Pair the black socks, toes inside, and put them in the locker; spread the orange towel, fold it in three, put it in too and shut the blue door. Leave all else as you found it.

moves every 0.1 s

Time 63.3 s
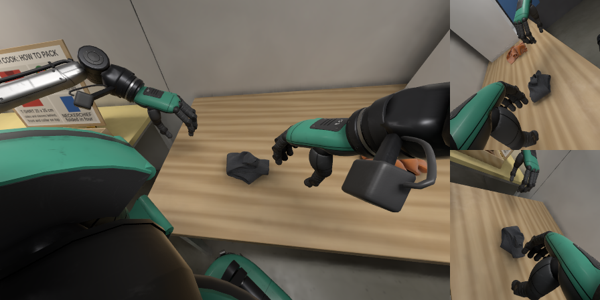C546 R530563297499600503446497584052t515513624i521581625m504581625r488581621l472583609e606538223 L461562336508600500400508504052t515487625i521420625m504419626r487419621l472417610e385516272 E542539

R500480500e487504497 L500480500500500500500e494481505
R501489501e488509498 L501488501e497485505
R501498502e491514501 L501497501
R501502501
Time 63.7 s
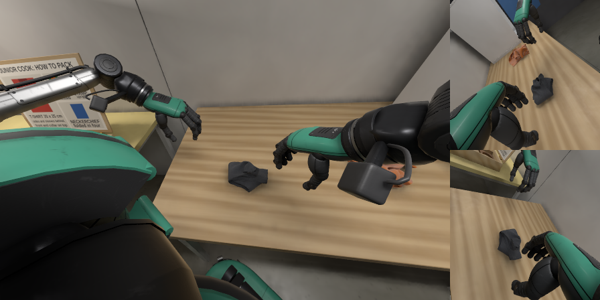C544 R532567301498600503446497584052t515513624i521581625m504581625r488581621l472583609e604550225 L464566339508600500400508504052t515487625i521420625m504419626r487419621l472417610e387519278 E542539

hold
L500498500500500500500
hold
B500499501
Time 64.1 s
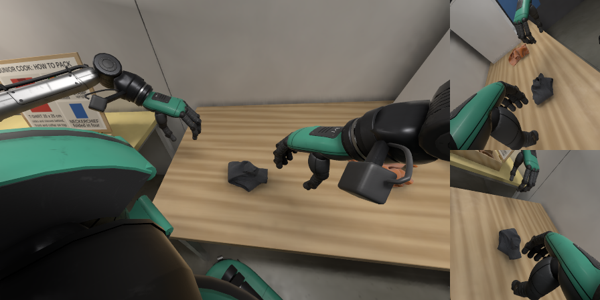C544 R532566300499600503446497584052t515513624i521581625m504581625r488581621l472583609e603550225 L464565339508600500400508504052t515487625i521420625m504419626r487419621l472417610e386518277 E542539

B501496507
B503489518
B504482530
B506476540
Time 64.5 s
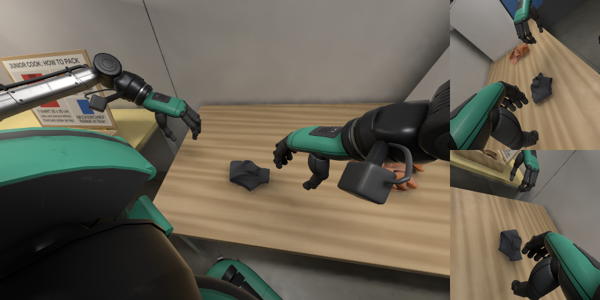C545 R532566300499600503446497584052t515513624i521581625m504581625r488581621l472583609e604550224 L464566339508600500400508504052t515487625i521420625m504419626r487419621l472417610e387518277 E542539

B507470549
B509465558
B510461566
B512457573
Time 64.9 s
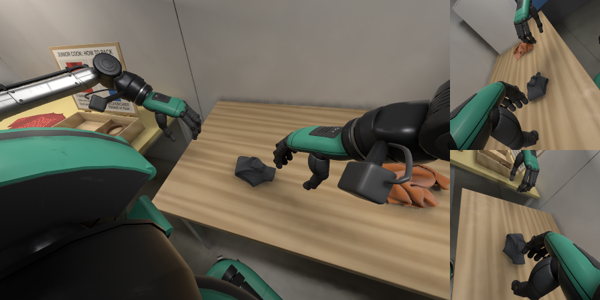C544 R532566300499600503446497584052t515513624i521581625m504581625r488581621l472583609e604550225 L464565339508600500400508504052t515487625i521420625m504419626r487419621l472417610e387518277 E542539

B513453578
B514451582
B515450584
B515450584
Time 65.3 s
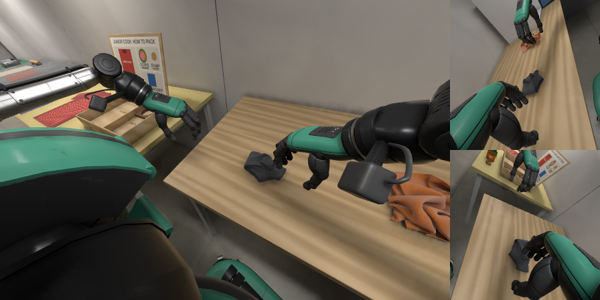C544 R532566300499600503446497584052t515513624i521581625m504581625r488581621l472583609e603550225 L464565339508600500400508504052t515487625i521420625m504419626r487419621l472417610e386518278 E542539

B514451583
B513453580
B513455576
B512458570
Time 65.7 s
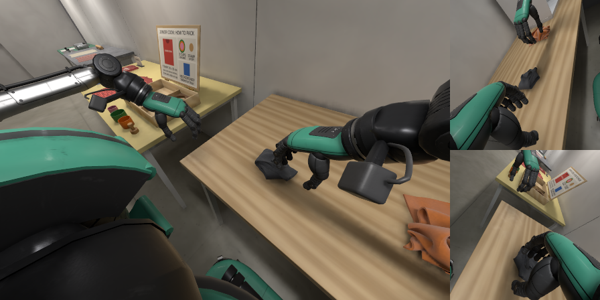C544 R532566300499600503446497584052t515513624i521581625m504581625r488581621l472583609e603550225 L464565339508600500400508504052t515487625i521420625m504419626r487419621l472417610e386518278 E542539

B510462563
B508467555
B507472546
B505478536
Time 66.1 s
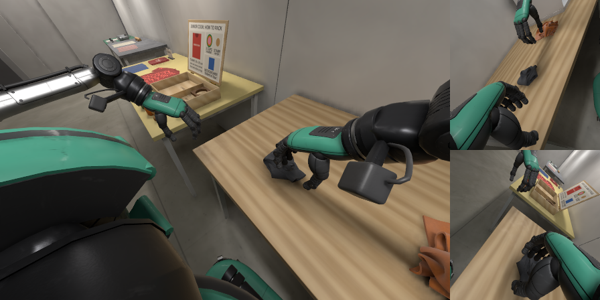C544 R532566300499600503446497584052t515513624i521581625m504581625r488581621l472583609e603550225 L464565339508600500400508504052t515487625i521420625m504419626r487419621l472417610e386518278 E542539

B503485525
B502492514
hold
hold
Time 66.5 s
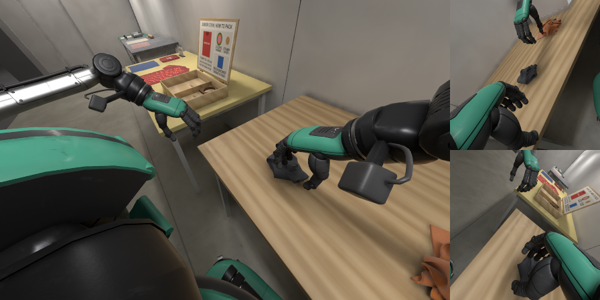C544 R532566300499600503446497584052t515513624i521581625m504581625r488581621l472583609e603550225 L464565339508600500400508504052t515487625i521420625m504419626r487419621l472417610e386518278 E542539

hold
hold
hold
E492501
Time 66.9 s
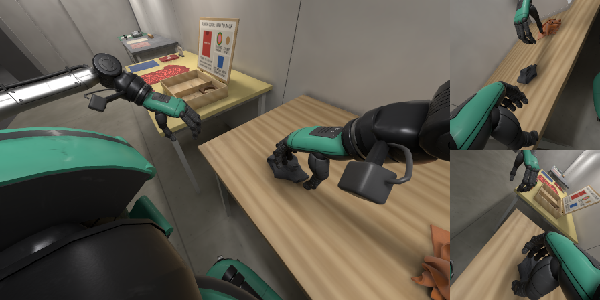C544 R532566300499600503446497584052t515513624i521581625m504581625r488581621l472583609e603550225 L464565339508600500400508504052t515487625i521420625m504419626r487419621l472417610e386518277 E542539

E469503
E436506
E402510
E377512
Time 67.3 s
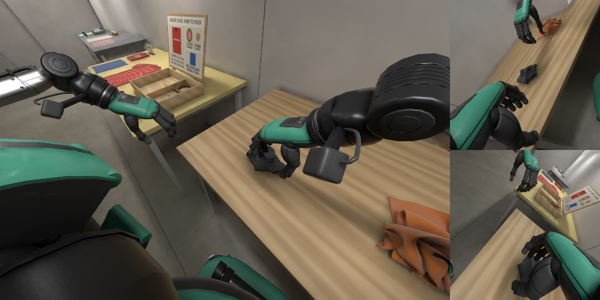C547 R518565306498600503431497572052t515513624i521581625m504581625r488581621l472583609e603549246 L443565330508600501402508484052t515487625i521420625m504419626r487419621l472417610e380518254 E530540

E367513
E373512
E396510
E432507
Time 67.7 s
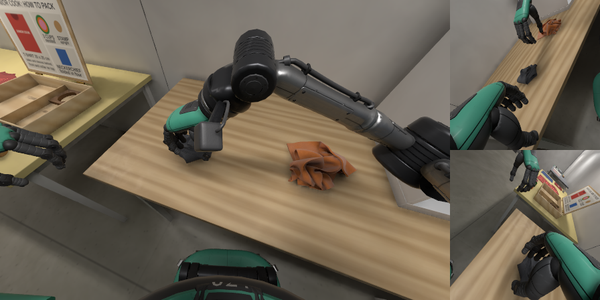C551 R479564305497600501404497528052t515513624i521581625m504581625r488581621l472583609e582548296 L402563289506600505423508437052t515487625i521420625m504419626r487419621l472417610e385516191 E500543

hold
hold
hold
hold
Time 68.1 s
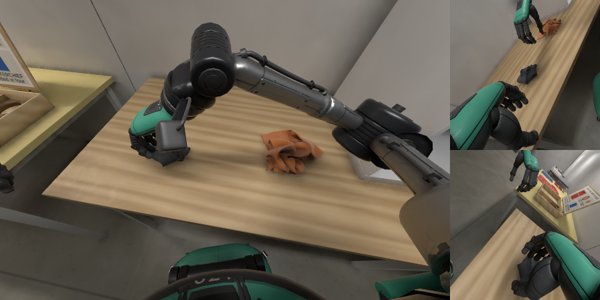C552 R470564302497600501401497516052t515513624i521581625m504581625r488581621l472583609e574548305 L396563277505600506431508428052t515487625i521420625m504419626r487419621l472417610e391516178 E493544

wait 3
Rt500496501i500505500m500502500
Rt500482500i500521497m500513499r500507500l500502499
Rt500466494i500536490m500529495r500522497l499513496
Rt498460485i500537486m500538489r500533492l498528488
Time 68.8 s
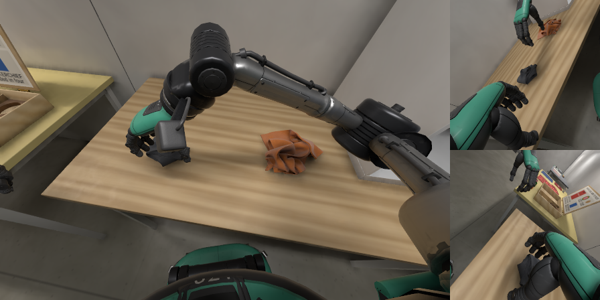C552 R470564302497600501401497516096t515490623i521607620m504600623r488594620l472590607e574548305 L396563277505600506431508428052t515487625i521420625m504419626r487419621l472417610e391516177 E493544

Rt500469484i500529484m500534486r500541484l498532482
Rt500481486i500516489l499526481
Rt501493493m500512492l500514488
Rt501497496r500506496l499508493
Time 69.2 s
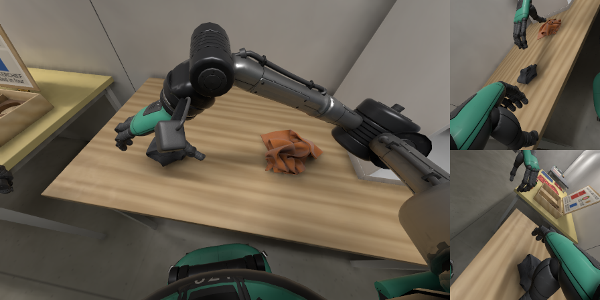C552 R470564302497600501401497516096t515465607i521629607m504628610r488629606l470622587e574548305 L396563277505600506431508428052t515487625i521420625m504419626r487419621l472417610e391516177 E493544

R500500500t500502502i500499502m500499502r500499501l500502498
R498502504500506500500t500508507i500493506m500494505r500492507l501496504
R495505508499514500500t500509508r500494505l501498503
R493507511499519500500t500506503i500496502m500498500r500494505l501498502
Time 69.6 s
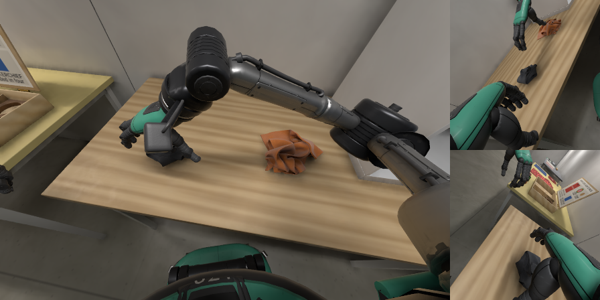C552 R469565304497600501403497525096t515470612i521624612m504625613r488624610l471618591e573548305 L396563277505600506431508428052t515487625i521420625m504419626r487419621l472417610e390516178 E493544

R492508511499520499500t500499500i500499502m500497503l500498502
R492507511500520499500t500499500i500498503m500496504r500496503
R492507511500520500500m500496504
R493507512500520500500t500502501i500496503m500497502
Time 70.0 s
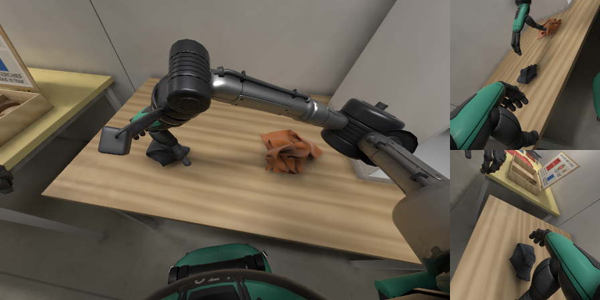C552 R466569309498600500416498554096t515471614i521621615m504620617r488620613l471616593e568548306 L396563277505600506431508428052t515487625i521420625m504419626r487419621l472417610e391516178 E493544

R493507512500520500500t500503502
R492507512500520500500t500506503i500494503m500497501
R492507511499520500500t500500499i500499500m500499500
R492508511499520499500t500501500
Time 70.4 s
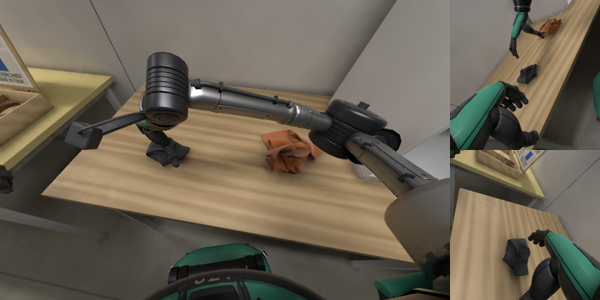C552 R463571314498600500432498574096t515476616i521617617m504618618r488620614l471616593e562549307 L396563277505600506431508428052t515487625i521420625m504419626r487419621l472417610e391516177 E493544

R493507511500520499500i500502499m500501500
R493507511500520499500t500499500
R493507511500519500500
R492507512500519500500e480498500
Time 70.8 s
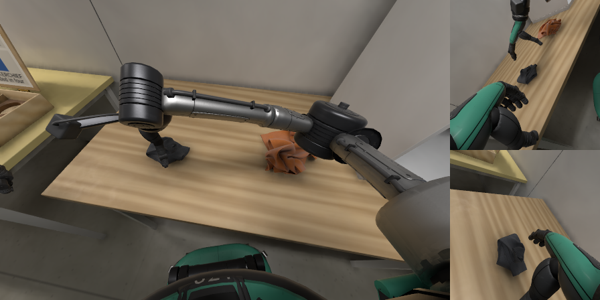C552 R460574318498600500456499590096t515475615i521619616m504619617r488620614l471616593e554550307 L396563277505600506431508428052t515487625i521420625m504419626r487419621l472417610e391516178 E493544

R492507512499520500500e479498499
R492508511499520499500e478496498
R492508511499520499500e480490500
R493507511500520499500e480486500
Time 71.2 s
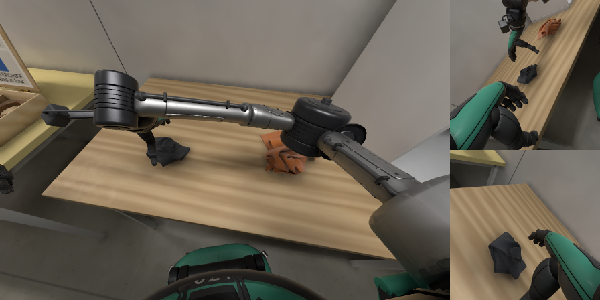C552 R457578323499600499483501599096t515475615i521619616m504619617r488620614l471616593e545547307 L396563277505600506431508428052t515487625i521420625m504419626r487419621l472417610e391516178 E493544

R493507511500520500500e481484500
R492507511500519500500e480480500
R492508511499519499500e479479499
R492509511499520499500e477480497
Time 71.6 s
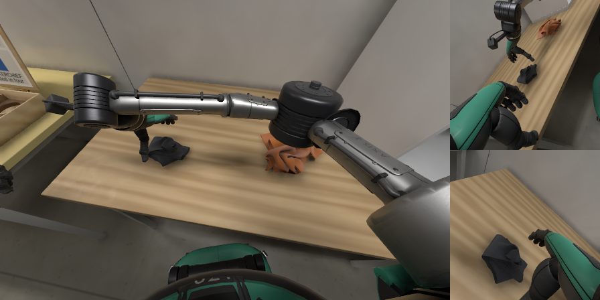C552 R453581329499600499515502599096t515475615i521619616m504619617r488620614l471616593e536540307 L396563277505600506431508428052t515487625i521420625m504419626r487419621l472417610e391516177 E493544

R492510512499520500500e476482494
R492515514500520500500e475491491
R491518515500519500500e473501488
R490522515499519500500e470509485
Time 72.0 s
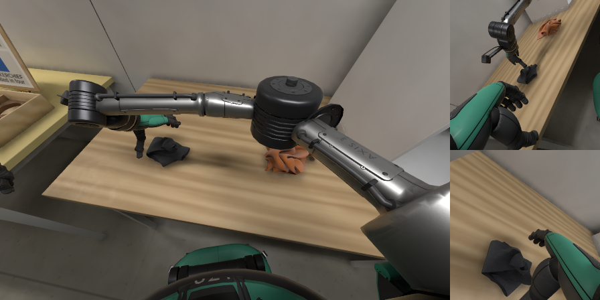C552 R450587334499600498540502592096t515475615i521619616m504619617r488620614l471616593e526536304 L396563277505600506431508428052t515487625i521420625m504419626r487419621l472417610e390516178 E493544

R489523515499519500500e468509482
R493516511500514500500e476506486
R497507505
hold
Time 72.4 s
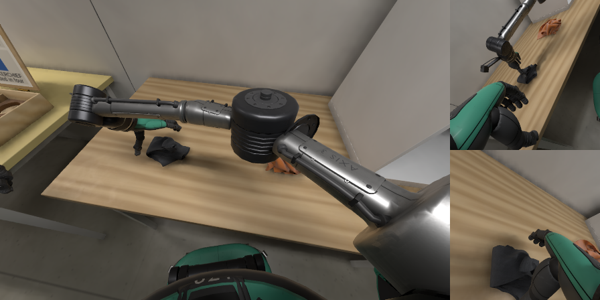C552 R448593338499600498557503582096t515475615i521619616m504619617r488620614l471616593e517538298 L396563277505600506431508428052t515487625i521420625m504419626r487419621l472417610e391516177 E493544

hold
R503513501500498500500
R506527503
R507532503500497500500
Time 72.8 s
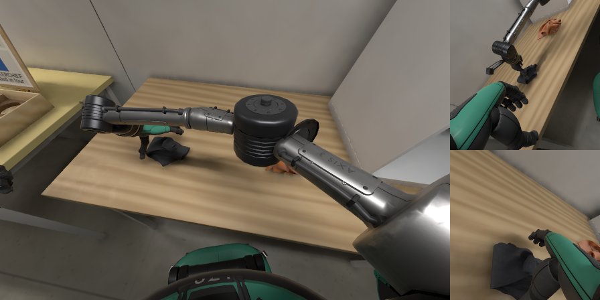C552 R449598339499600498555502583096t515475615i521619616m504619617r488620614l471616593e518541298 L396563277505600506431508428052t515487625i521420625m504419626r487419621l472417610e391516178 E493544

R506529503
R504524502
R502518501
R501510500500499500500
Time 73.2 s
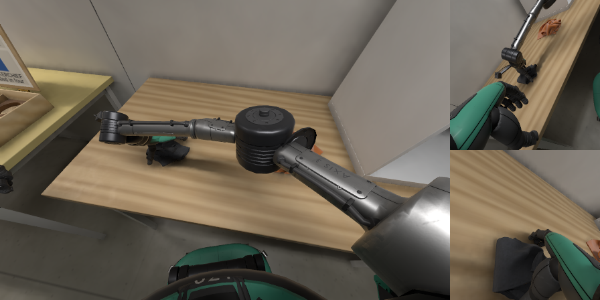C552 R450609340499600499553502585096t515475615i521619616m503620616r488620614l471616593e519546298 L396563277505600506431508428052t515487625i521420625m504419626r487419621l472417610e390516178 E493544

hold
hold
hold
R500501501t500504503i500494504m501495504r500495504l500494505
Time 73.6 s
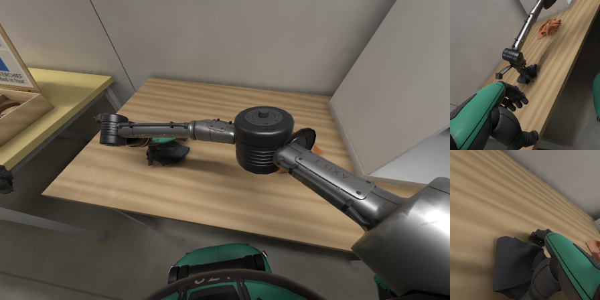C552 R450609340500600500553500585096t515475615i521619616m503620616r488619614l471616593e519546298 L396563277505600506431508428052t515487625i521420625m504419626r487419621l472417610e390516178 E493544

R500499500t500511507i500489507m501490507r500489507l500489508
R501497500t500512507i500488508m501488508r500488507l500489508
R500497500i500487506m500486507r500487505l501490506
R499498499t500508503i500485504m500484505r500488502l501491505
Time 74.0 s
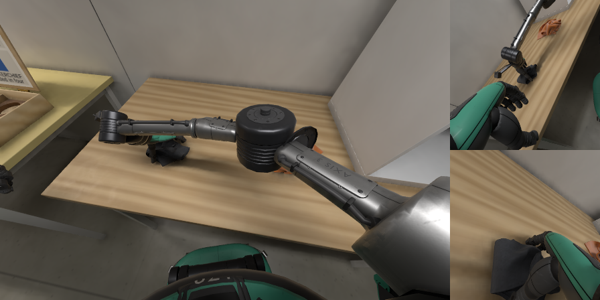C552 R451607340500600499553501585096t515486622i521604625m504614623r488605622l472603603e519546298 L396563277505600506431508428052t515487625i521420625m504419626r487419621l472417610e390516178 E493544

R499498498t500511502i500487502m500484503r500489501
Rt500512502i500491500m500486502r500489500
Rm500490501r500489500
R500501500t500506500i500492499m500488501r500489500
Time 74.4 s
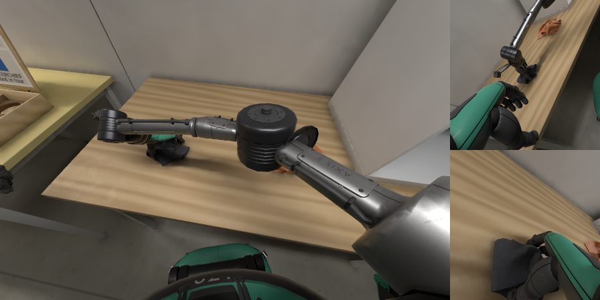C552 R451606340499600499553501585084t515498625i521593626m504601625r488591622l472598605e519545298 L396563277505600506431508428052t515487625i521420625m504419626r487419621l472417610e390516178 E493544

Rt500509500i500490500m500487501r500489500
Rt500511500i500489500m500487501r500488500
Rt500511500i500488500m500488500r500488500
Rt500510500i500489500m500488500r500488500
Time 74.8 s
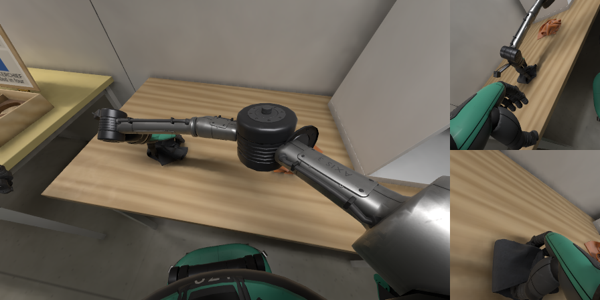C552 R451606340499600499553501585060t515510625i521580626m504588625r488576622l472598605e519545298 L396563277505600506431508428052t515487625i521420625m504419626r487419621l472417610e390516178 E493544

Rt500510500i500488500m500488500r500488500l499509495
Rt500510500i500488500m500488500r500494500
Rt500509500i500487500m500488500r500495500
Rt500510500i500493500m500488500
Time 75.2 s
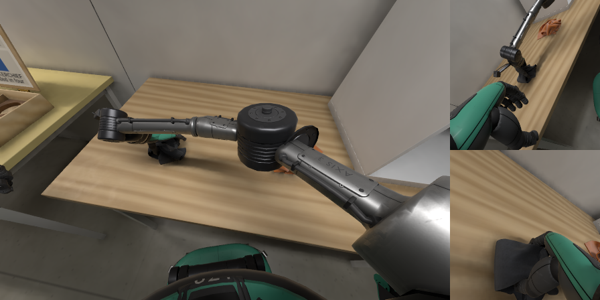C552 R450606340499600499553502585039t515519625i521571626m504575625r488568622l472606601e519545298 L396563277505600506431508428052t515487625i521420625m504419626r487419621l472417610e390516178 E493544

Rt500510499i500494499m500493500
Rt500504499i500493499m500499500r500496500
Rt501507498i500489498m500499499r500494500
Rt501506498
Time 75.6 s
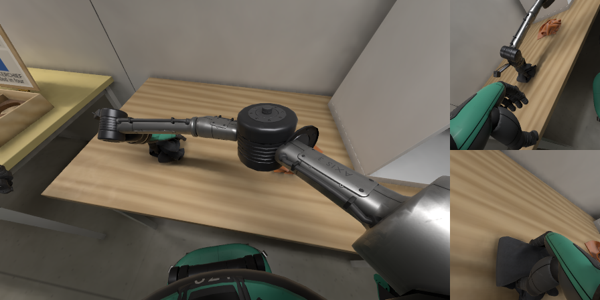C552 R450606340499600498553502585024t515526624i521563625m504569625r488562622l471607600e520545298 L396563277505600506431508428052t515487625i521420625m504419626r487419621l472417610e390516178 E493544

R500501499500500500500
Rm500499500
Rm500499500
hold
Rt500503500i500497499m500499500
Rr500499500
R500498500
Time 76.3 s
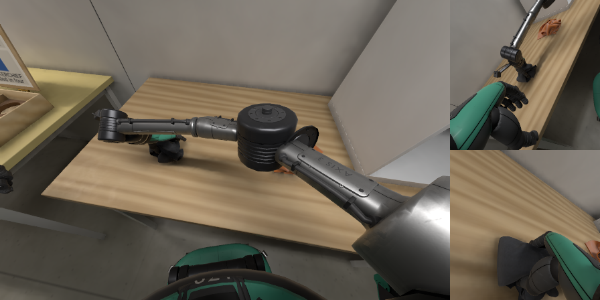C552 R450607340499600498553502585019t515529623i521560625m504567625r488561622l471607600e520545298 L396563277505600506431508428052t515487625i521420625m504419626r487419621l472417610e391516177 E493544

R502485500t500504499i499497499m500499500
R505470499i499496499r500498499
R510460498
R515459497
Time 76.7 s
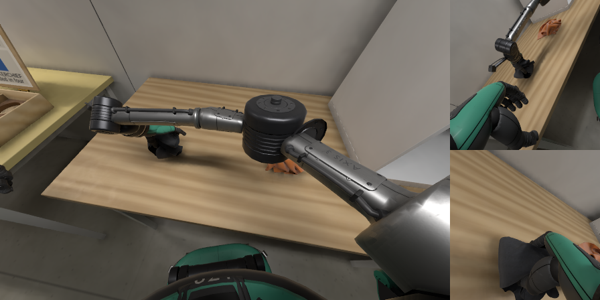C552 R452597339499600499553502585017t515530623i521559624m504566624r488559621l471607600e523542301 L396563277505600506431508428052t515487625i521420625m504419626r487419621l472417610e391516177 E493544

R520463496500497500500e525477515
R522470495500493500500e530476516
R523479495500487499500e534482514
R523488495500483499500
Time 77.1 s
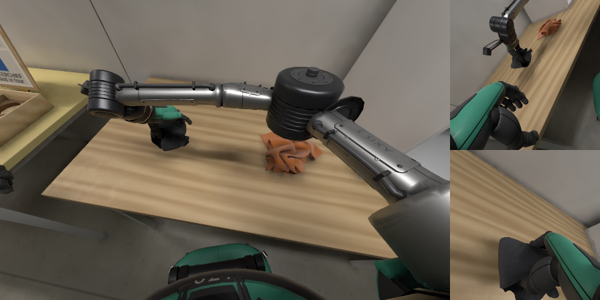C552 R460585338498600499547501588017t515530623i521559624m504566624r488559621l471607600e535534307 L396563277505600506431508428052t515487625i521420625m504419626r487419621l472417610e391516178 E493544

R523492495500481500500
R523494495500481500500
R522495495500481500500
R522495495500481500500
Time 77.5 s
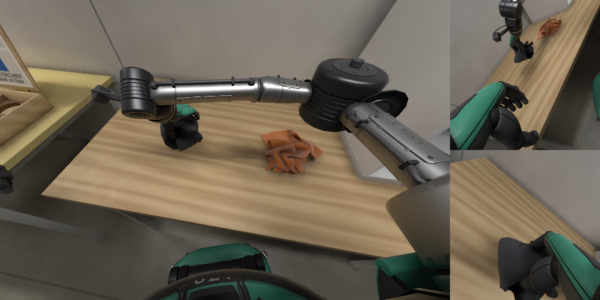C552 R470582335499600499519501598017t515530623i520558624m504566624r488559621l471607600e551532310 L396563277505600506431508428052t515487625i521420625m504419626r487419621l472417610e390516178 E493544

R522495495500481500500m500499500
R522495495500481500500
R522495494500481500500
R522495494501481500500
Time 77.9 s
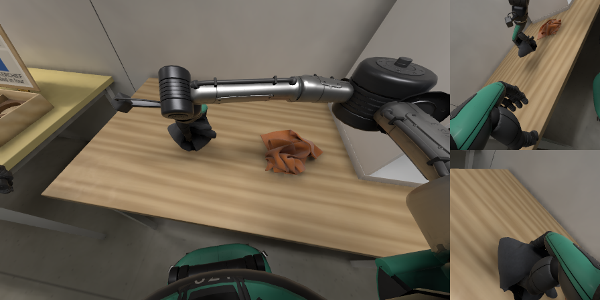C552 R479580333500600499491501600016t515530623i520558624m504565624r488559621l471607600e567531309 L396563277505600506431508428052t515487625i521420625m504419626r487419621l472417610e390516177 E493544

R522494495501481500500
R521495495500482500500
R513497497500489500500
R505499499
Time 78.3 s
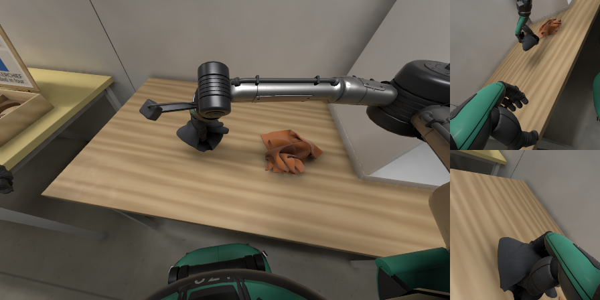C552 R487578331500600500468499595016t515530623i520558624m504565624r488559621l471607600e581531306 L396563277505600506431508428052t515487625i521420625m504419626r487419621l472417610e390516178 E493544

hold
hold
hold
hold
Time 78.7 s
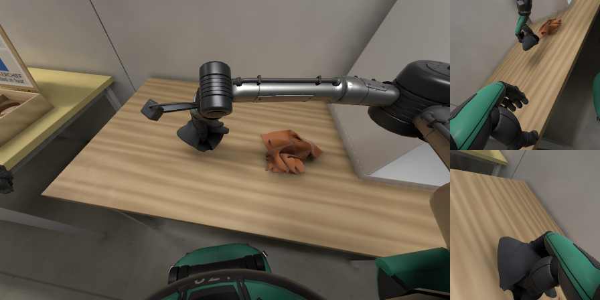C552 R487578331500600500468500595016t515530623i520558624m504565624r488559621l471607600e581531306 L396563277505600506431508428052t515487625i521420625m504419626r487419621l472417610e391516177 E493544

hold
hold
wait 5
E490498
E465496
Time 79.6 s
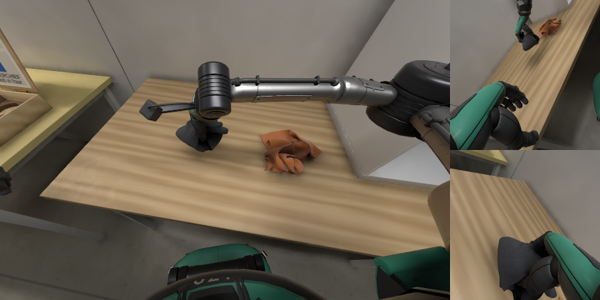C552 R485578331500600500467500594016t515530623i520558624m504565624r488559621l471607600e580531307 L395563275505600506432508427052t515487625i521420625m504419626r487419621l472417610e391516176 E492544

E431492
E399489
E379487
E378487
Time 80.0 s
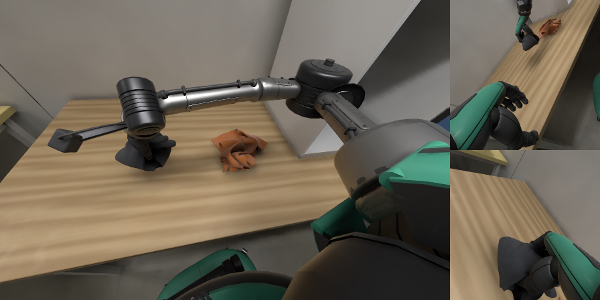C549 R454579320500600500438500578016t515530623i520558624m504565624r488559621l471607600e551532328 L387564238503600507460508409052t515487625i521420625m504419626r487419621l472417610e416517143 E473542

E395489
E428492
hold
hold
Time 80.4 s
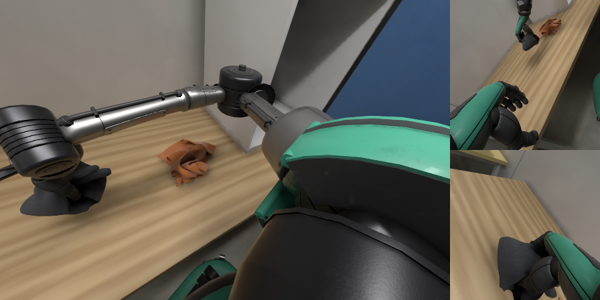C544 R426580296500600500414500550016t515530623i520558624m504565624r488559621l471607600e513533339 L393565195500600508496508400052t515487625i521420625m504419626r487419621l472417610e454518117 E451539

hold
hold
hold
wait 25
Re500513499
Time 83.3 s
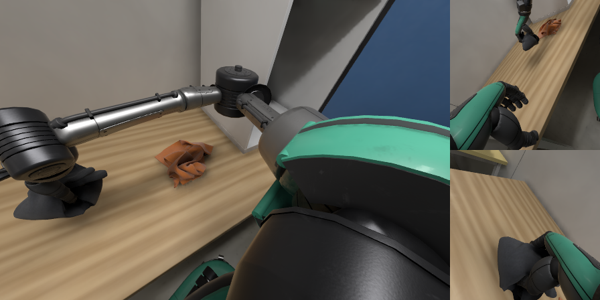C544 R425580295500600500413500550016t515530623i520558624m504565624r488559621l471607600e512533339 L393565194500600508497508400052t515487625i521420625m504419626r487419621l472417610e455518117 E450539

Re500527497
Re500535495
Re500536493
R500500501e499536491
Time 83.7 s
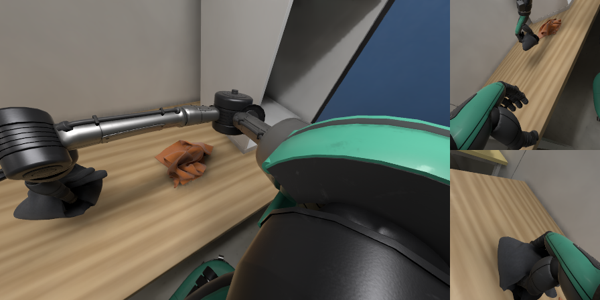C544 R425580295500600500413500549016t515530623i520558624m504565624r488559621l471607600e512546337 L393565194500600508497508400052t515487625i521420625m504419626r487419621l472417610e455519117 E450539

Re499535489
Re498534487
Re499531486
R500500500
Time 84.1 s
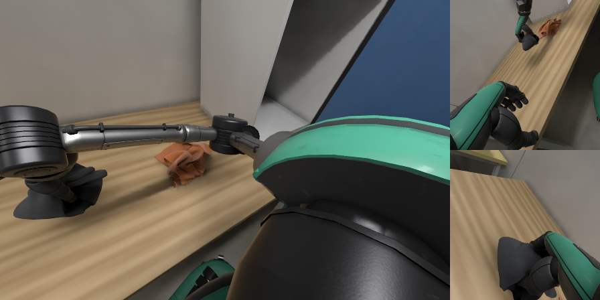C544 R425580295500600500413500549016t515530623i520558624m504565624r488559621l471607600e511559332 L393565194500600508497508400052t515487625i521420625m504419626r487419621l472417610e455518117 E450539

hold
hold
hold
hold
Re499512494
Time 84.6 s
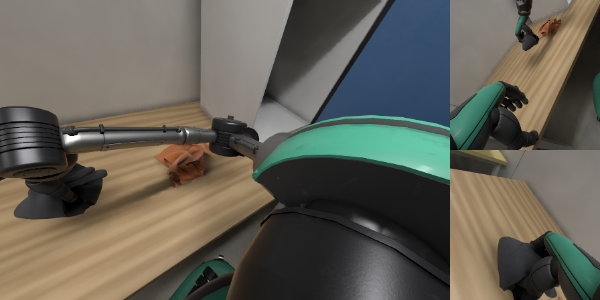C544 R425580296500600500413500549016t515530623i520558624m504565624r488559621l471607600e511561332 L393565194500600508497508400052t515487625i521420625m504419626r487419621l472417610e455518117 E450539

Re498524486
Re498530480
R500499500e498529477
Re497528475
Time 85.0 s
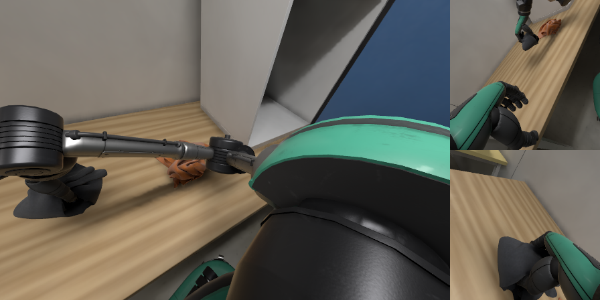C544 R425580295500600500413500549016t515530623i520558624m504565624r488559621l471607600e510571324 L393565194500600508497508400052t515487625i521420625m504419626r487419621l472417610e455519117 E450539

R508499505e504525481
R526497514500499500500
R542495523500498500500t500503500
R549494528500498500500
